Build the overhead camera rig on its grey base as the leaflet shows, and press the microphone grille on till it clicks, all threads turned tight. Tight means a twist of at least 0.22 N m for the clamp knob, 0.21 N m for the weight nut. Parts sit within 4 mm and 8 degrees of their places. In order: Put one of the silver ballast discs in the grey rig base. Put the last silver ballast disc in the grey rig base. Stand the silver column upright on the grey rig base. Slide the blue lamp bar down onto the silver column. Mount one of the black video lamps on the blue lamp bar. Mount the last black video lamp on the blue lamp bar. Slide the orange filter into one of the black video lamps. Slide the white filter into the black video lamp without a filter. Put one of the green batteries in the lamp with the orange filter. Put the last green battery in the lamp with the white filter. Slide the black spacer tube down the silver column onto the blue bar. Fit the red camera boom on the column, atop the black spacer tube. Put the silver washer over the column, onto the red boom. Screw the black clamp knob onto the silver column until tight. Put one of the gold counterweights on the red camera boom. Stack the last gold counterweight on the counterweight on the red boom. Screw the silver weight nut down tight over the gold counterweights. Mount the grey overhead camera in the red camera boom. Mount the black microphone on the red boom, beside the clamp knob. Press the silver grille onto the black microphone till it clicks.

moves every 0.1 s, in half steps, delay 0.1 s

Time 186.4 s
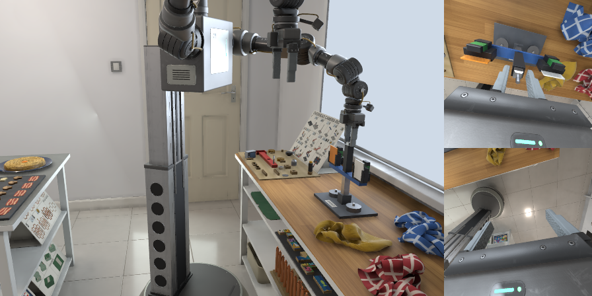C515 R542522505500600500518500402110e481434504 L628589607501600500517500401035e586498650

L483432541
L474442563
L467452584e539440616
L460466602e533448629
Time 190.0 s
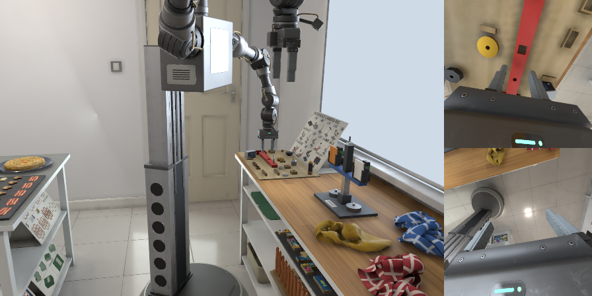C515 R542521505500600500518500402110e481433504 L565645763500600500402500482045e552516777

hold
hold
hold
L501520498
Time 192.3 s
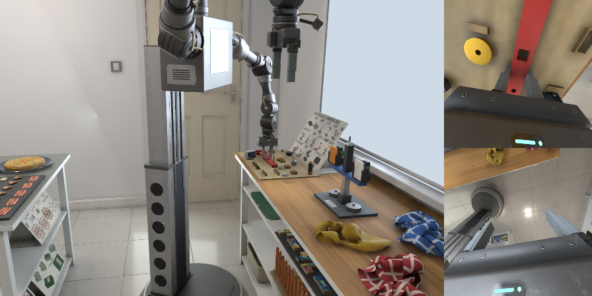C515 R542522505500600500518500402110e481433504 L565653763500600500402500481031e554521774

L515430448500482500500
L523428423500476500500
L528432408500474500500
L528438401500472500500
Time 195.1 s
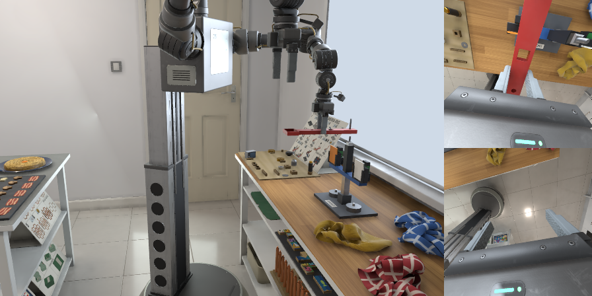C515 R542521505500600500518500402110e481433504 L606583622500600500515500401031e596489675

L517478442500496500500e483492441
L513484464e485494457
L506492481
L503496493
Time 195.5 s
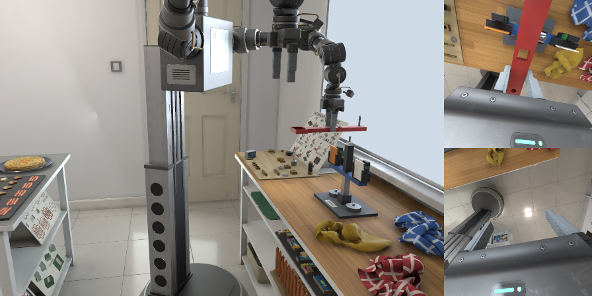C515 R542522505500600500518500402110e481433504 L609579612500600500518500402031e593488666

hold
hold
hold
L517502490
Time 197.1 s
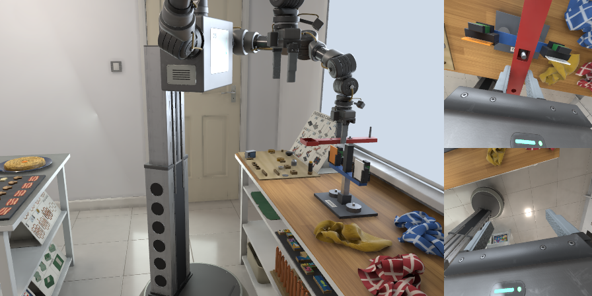C515 R542522505500600500518500402110e481433504 L618590605500600500518500402031e588497654

hold
hold
hold
hold
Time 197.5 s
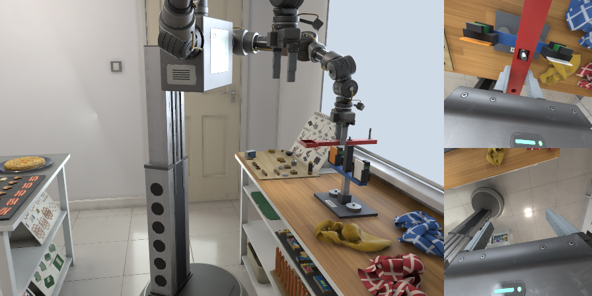C515 R542522505500600500518500402110e481433504 L618591605500600500518500402031e588498654

L500504500
L500510500
hold
hold
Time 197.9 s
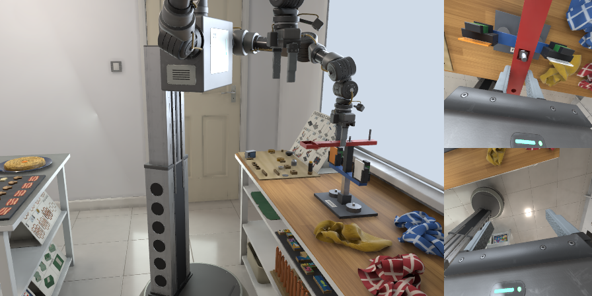C515 R542522505500600500518500402110e481433504 L618592605500600500518500402031e588499653

hold
L500502500499500502500
hold
hold
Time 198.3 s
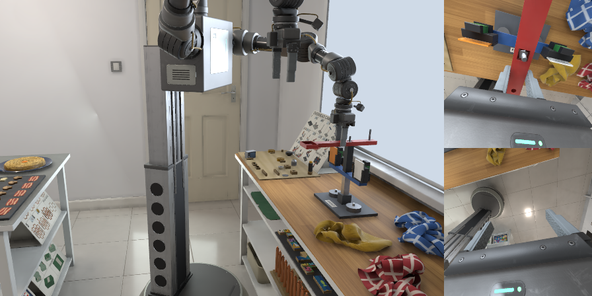C515 R542522505500600500518500402110e481433504 L618592605500600500518500402031e588499654

hold
L499504502500500500510
hold
hold
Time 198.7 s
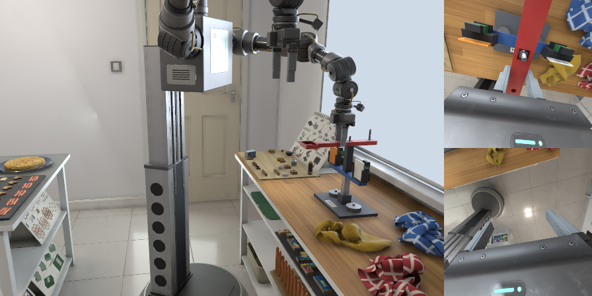C515 R542522505500600500518500402110e481433504 L618593605500600500518500402041e588499654

L500500500
hold
hold
L500478500
L499460502
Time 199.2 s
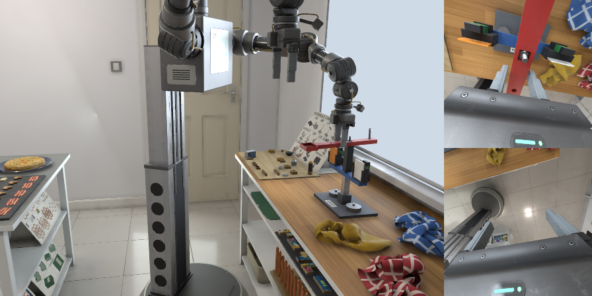C515 R542522505500600500518500402110e481433504 L618593605500600500518500402041e588499654

L495454513
L488466530
L479474556
L468486582
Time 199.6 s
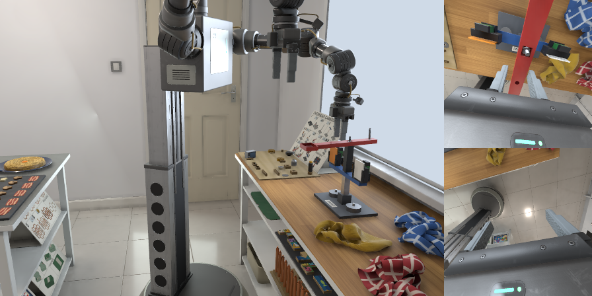C515 R542522505500600500518500402110e481433504 L616585609500600500518500402041e592492663

L461498599e535484614
L456510605e527494613
L454524606e520502608
L456534601e514514601
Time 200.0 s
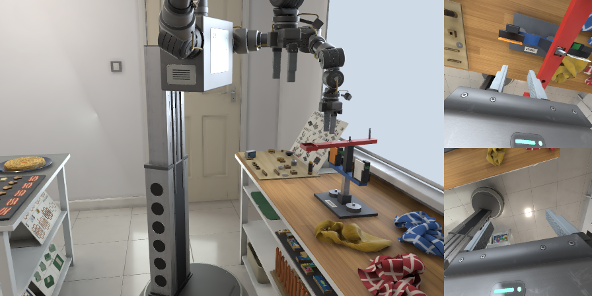C515 R542521505500600500518500402110e481433504 L609584626501600500518500402041e597490680

L457542599
L459546598
L461552594
L461560594500500500503
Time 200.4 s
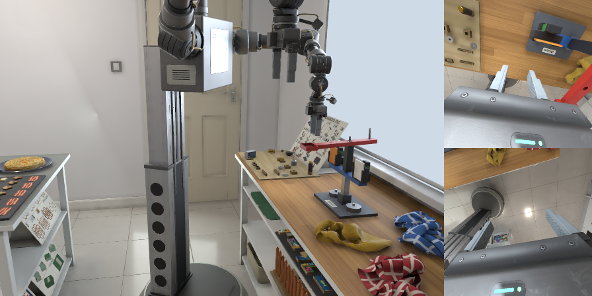C515 R542522505500600500518500402110e481433504 L600593648500600500518500402041e599496704

L462564591
L463568589
L465570583
L465574579
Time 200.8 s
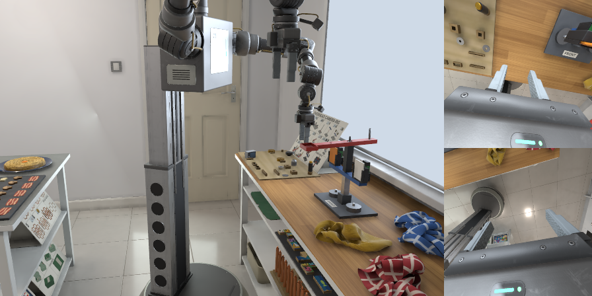C515 R542521505500600500518500402110e481433504 L593605664500600500518500402044e597503716

L468578578
L469582576e474546552
L471584570
L472588566
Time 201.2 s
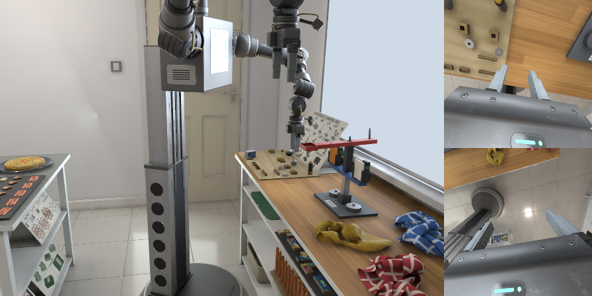C515 R542522505500600500518500402110e481433504 L587621680500600500518500402044e592513728

L474590558
L479586550
L485572535500500500500e469554522
L492552520e477540514
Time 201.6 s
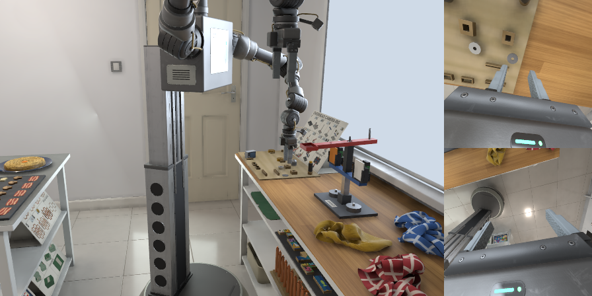C515 R542521505500600500518500402110e481433504 L581641693500600500518500402044e584527736

L496534509e485528505
L499520502
hold
hold
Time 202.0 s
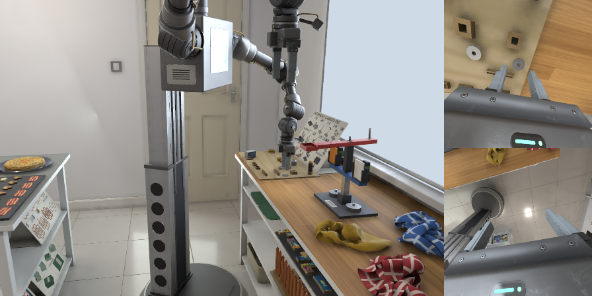C515 R542521505500600500518500402110e481433504 L580647695500600500518500402044e582531737

hold
hold
L500520500
L503538499
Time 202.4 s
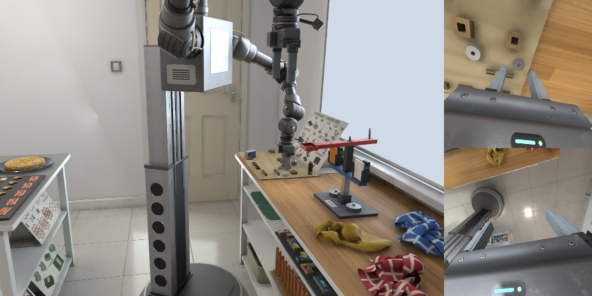C515 R542522505500600500518500402110e481433504 L581647695500600500518500402044e582531737

L501546498
L501538498
L498524499
hold
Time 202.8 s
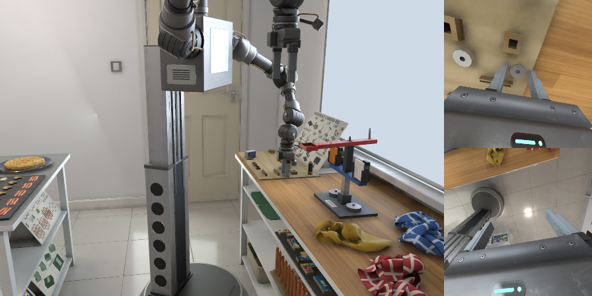C515 R542522505500600500518500402110e481433504 L581656694500600500518500402044e581537733

hold
L500500500500502500494
hold
L500500500500500500500
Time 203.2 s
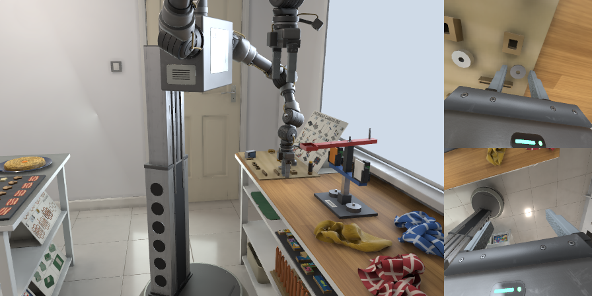C515 R542522505500600500518500402110e481433504 L581656694500600500517500401043e581537733

hold
hold
L500500500500500500462
hold
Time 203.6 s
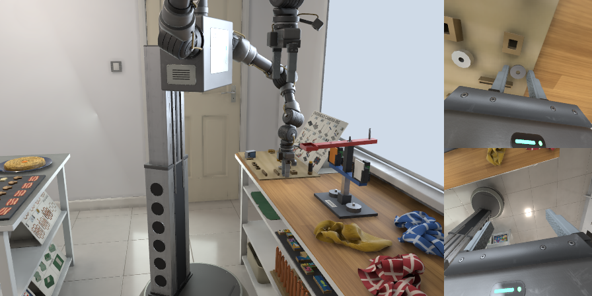C515 R542522505500600500518500402110e481433504 L581656694500600500517500402032e581537733

hold
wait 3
L501484498
L502462494
L510438480
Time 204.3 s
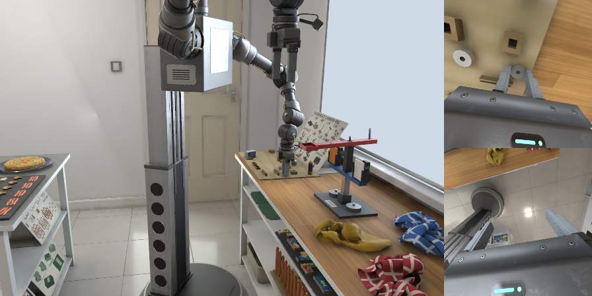C515 R542522505500600500518500402110e481433504 L581654694500600500517500402030e581536733

L516426466e525456491
L525414450e533448477
L529408441e535446469
L532408433e534450460
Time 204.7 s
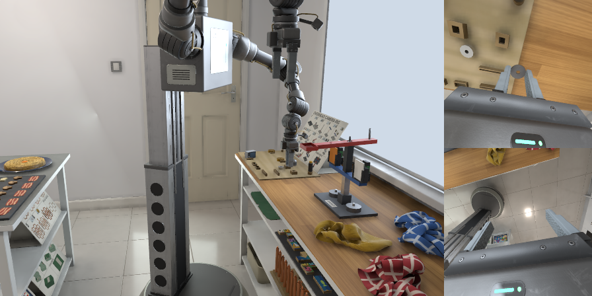C515 R542521505500600500518500402110e481433504 L586636685500600500517500401030e587525731

L534412434e533452453
L535412430e533448447
L536416428
L538418425
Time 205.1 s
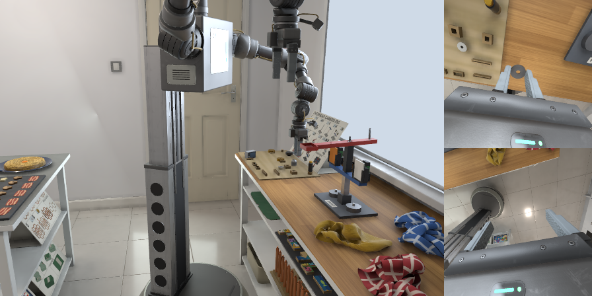C515 R542521505500600500518500402110e481433504 L593618671500600500517500401030e593514722

L539422423
L540424419500498500500
L540428419
L542428414
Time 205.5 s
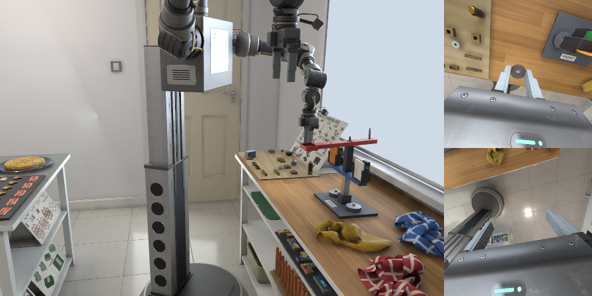C515 R542522505500600500518500402110e481433504 L601603655500600500518500402030e597505709

L542432414
L543438412
L544442410e500446407
L547446407e493442397
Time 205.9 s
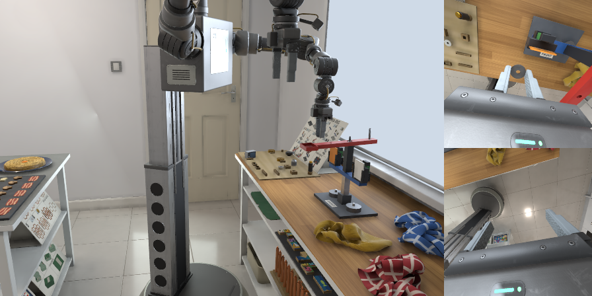C515 R542521505500600500518500402110e481433504 L608591640500600500518500402030e599499697

L548452405e485456394
L546460404
L544466410
L537478427
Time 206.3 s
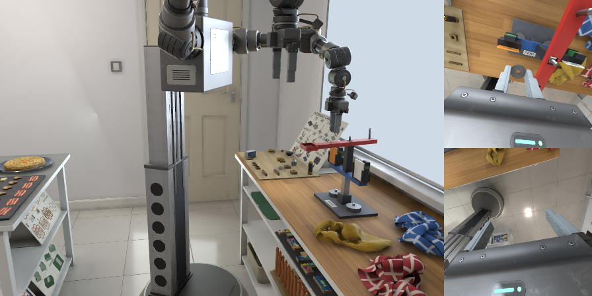C515 R542522505500600500518500402110e481434504 L619581618499600500518500402030e595490670

L528488449
L518494468
L510498482
L505500493
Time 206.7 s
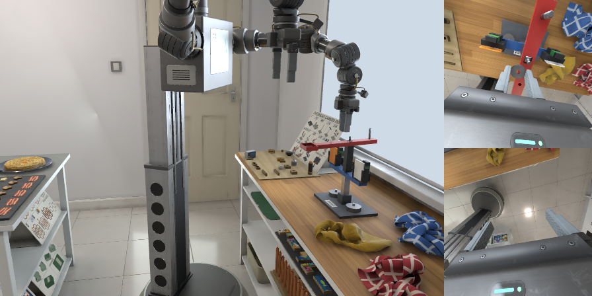C515 R542522505500600500518500402110e481434504 L623580610500600500518500402030e590491659

hold
hold
hold
L510502491
L521504485
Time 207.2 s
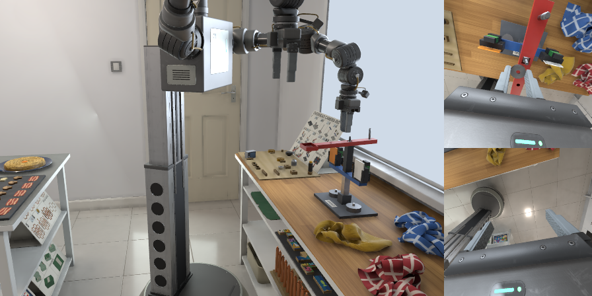C515 R542522505500600500518500402110e481434504 L623580610500600500518500402030e590491657

L522508483
L519510486501502498500
L510510491
L505508498
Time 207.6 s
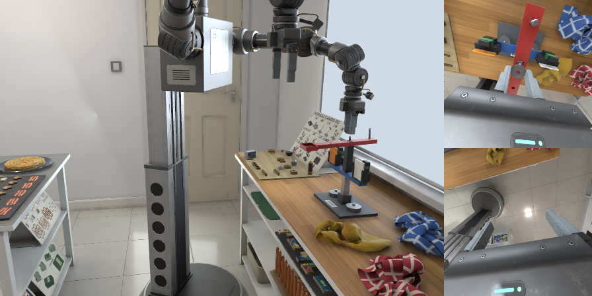C515 R542522505500600500518500402110e481434504 L627581607500600500518500402030e586494651

L501508503
L501510503
L499514502
L498518499
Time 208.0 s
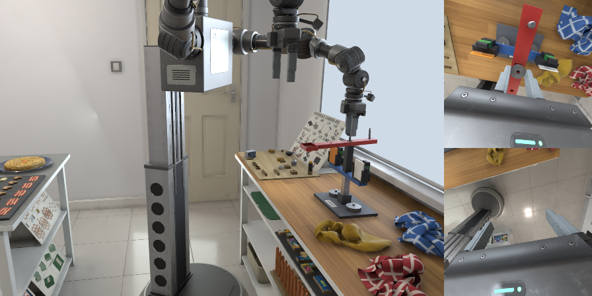C515 R542521505500600500518500402110e481434504 L628583607501600500517500402030e585496649

hold
L500506500
hold
hold
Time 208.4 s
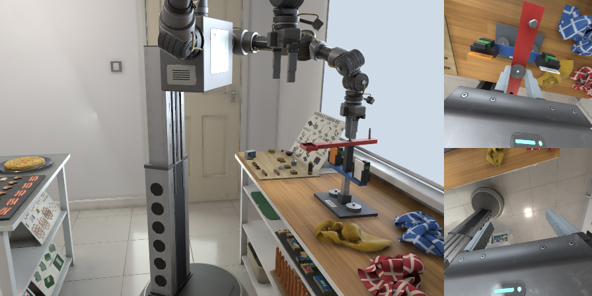C515 R542522505500600500518500402110e481434504 L627586607501600500517500402030e585497649

hold
L500506500
L500514500
L500518500
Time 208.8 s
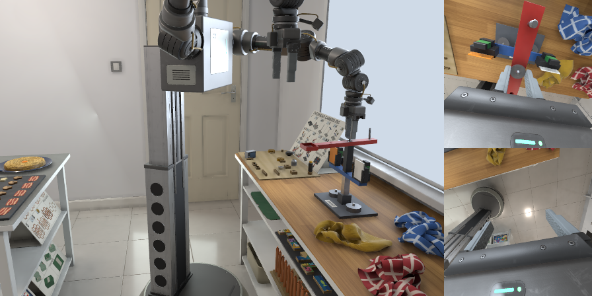C515 R542522505500600500518500402110e481434504 L627586607501600500517500402030e585499649

L500516500
L500510500
hold
hold
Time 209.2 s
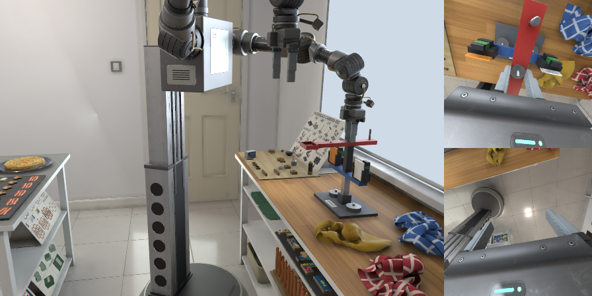C515 R542521505500600500518500402110e481434504 L627589607501600500517500402030e585500648

hold
L499504502500500500511
hold
hold
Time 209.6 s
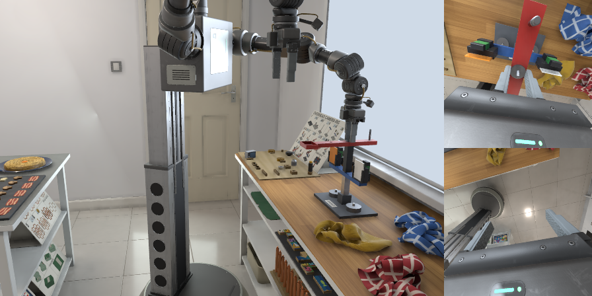C515 R542522505500600500518500402110e481434504 L627589607501600500517500402030e585500649

hold
hold
hold
hold
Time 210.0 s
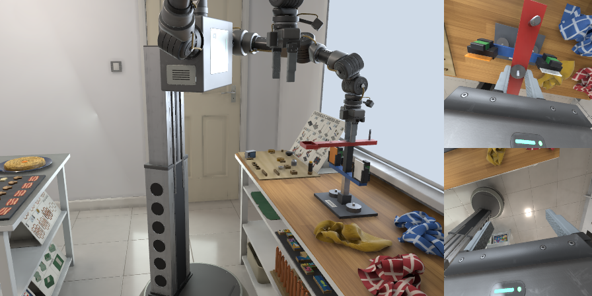C515 R542522505500600500518500402110e481434504 L627589607501600500517500402041e585500649

L500498500
L500498500
hold
hold
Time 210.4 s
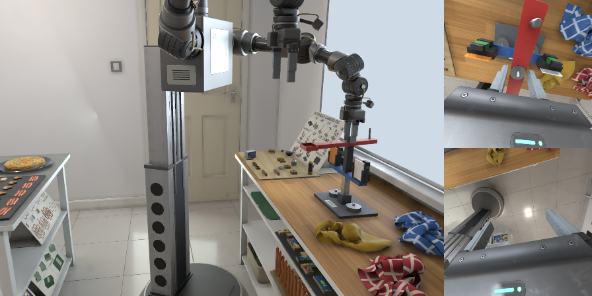C515 R542522505500600500518500402110e481434504 L628589607501600500517500402041e585500648

hold
L500482504
L498464514
L496454535
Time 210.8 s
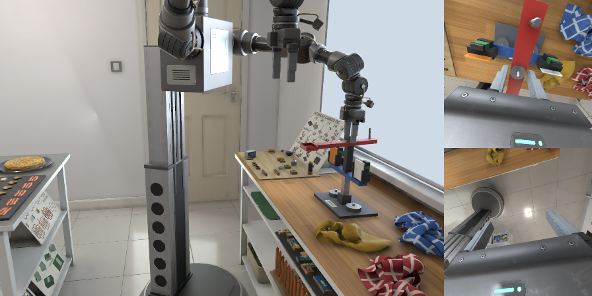C515 R542522505500600500518500402110e481434504 L627587607501600500517500402041e586497651

L491460559
L488464586
L485472604
L483484614
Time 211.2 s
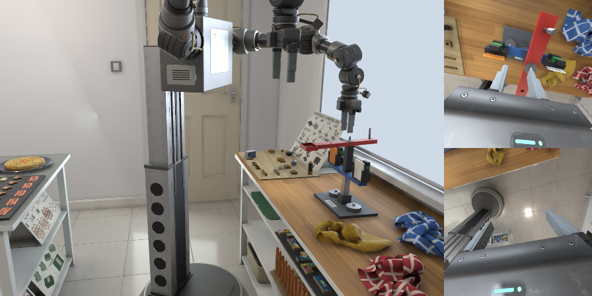C515 R542522505500600500518500402110e481434504 L626579620501600500517500402041e595489673

L483492614e521478626
L483500614
L482506616
L482510616501496503500
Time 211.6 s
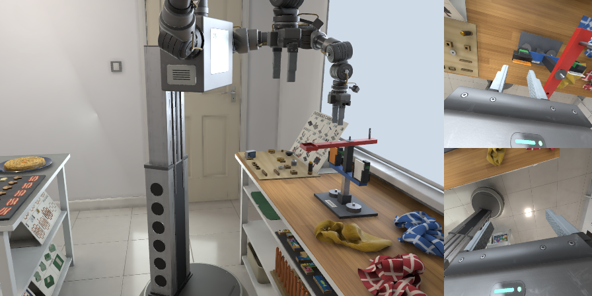C515 R542521505500600500518500402110e481434504 L623578640501600500517500401041e598486691

L483514614499492502500
L483518614499488502500
L483520614500486500500
L484522612502484501500
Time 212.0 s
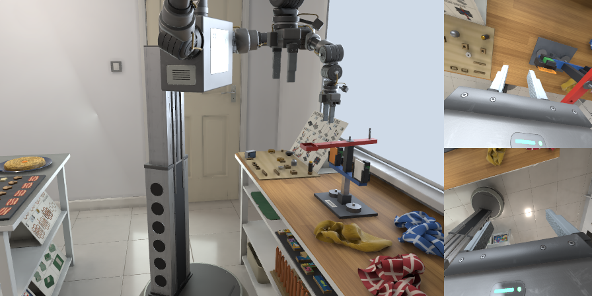C515 R542522505500600500518500402110e481434504 L619581666501600499523499403041e596488720

L484526610502482501500e472508594
L484530610500482500500
L483532610500482500503
L483534610499480502500
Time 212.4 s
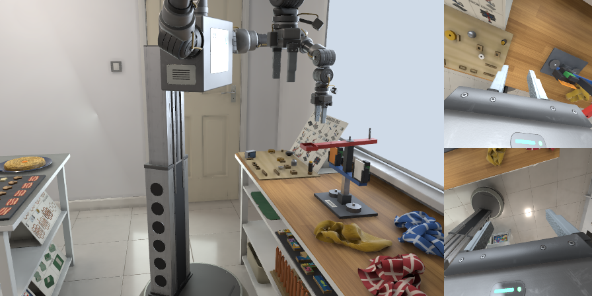C515 R542522505500600500518500402110e481433504 L616586689501600500535500406041e589491739

L485536609499480502500
L485538609500480500500
L483540608500478500500
L484542606500478500500e452516563
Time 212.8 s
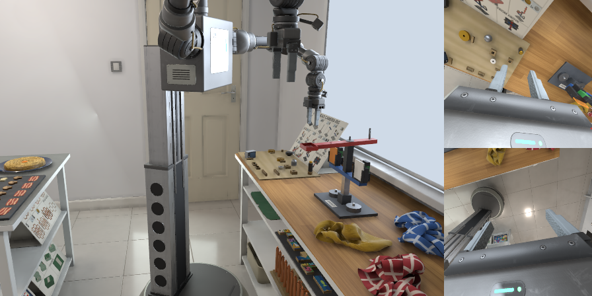C515 R542521505500600500518500402110e481433504 L613593708500600499546500411044e582495751

L485544604500478500500e454516554
L485546604502478501500e457518547
L485548604502478501500e456516543
L484550602501480498500
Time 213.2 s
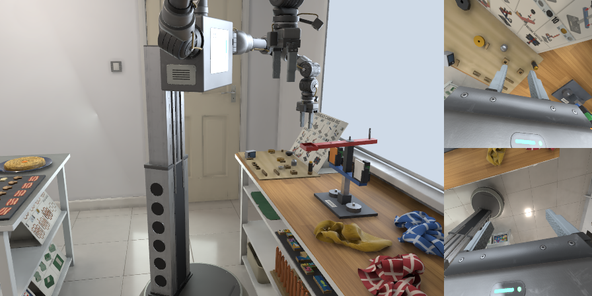C515 R542521505500600500518500402110e481434504 L610603732499600500561500421044e571499765

L486552602501480498500
L485556600500480500500
L486558596500482500500
L486560596500482500500
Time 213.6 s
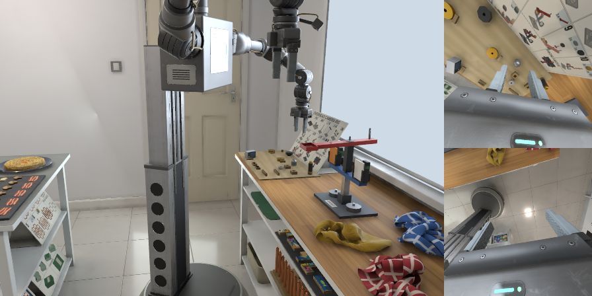C515 R542521505500600500518500402110e481433504 L607614752499600500571500430044e564504770

L487562594501482498500
L487566594501482498500
L487570588501484498500
L488572582500488500500
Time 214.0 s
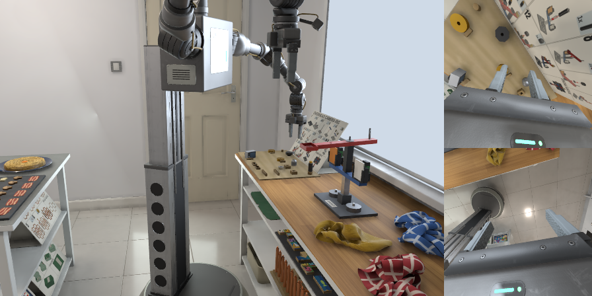C515 R542522505500600500518500402110e481433504 L604626769500600500579500438044e563509770

L487572573500492500500
L492562555
L494548534501498498500
L498530514
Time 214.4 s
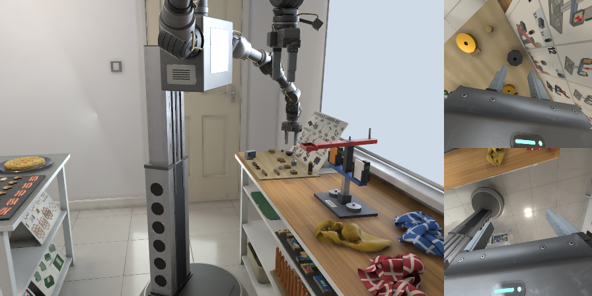C515 R542521505500600500518500402110e481433504 L602641784499600499582500443044e564524764

L498520506
hold
hold
hold
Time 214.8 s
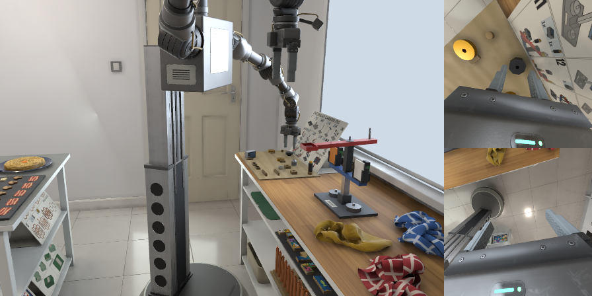C515 R542521505500600500518500402110e481433504 L602644786500600500583500444044e564527763

L500524500502496501500
L497546501502492501500
L496556498500492500500
L497546501
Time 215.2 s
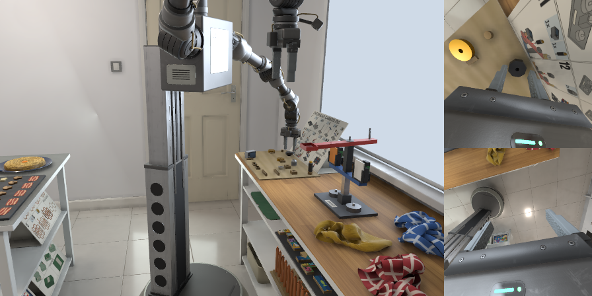C515 R542521505500600500518500402110e481433504 L602649786500600500584500446044e565532760

L500528500
hold
hold
L498500499500500500497
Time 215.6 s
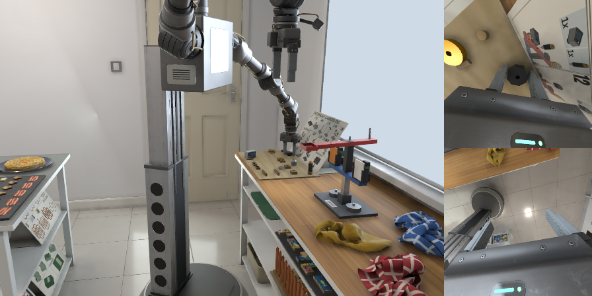C515 R542521505500600500518500402110e481433504 L601655786500600500585500447044e564541754

hold
L500500500500500500460
L500500500502500501460
hold
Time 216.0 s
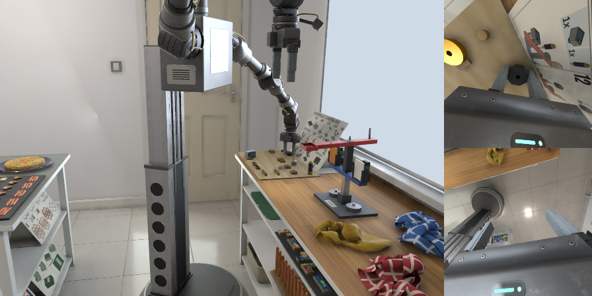C515 R542522505500600500518500402110e481433504 L601655786500600500585500447038e564541754

L501500498500500500500
hold
hold
hold
L499478497
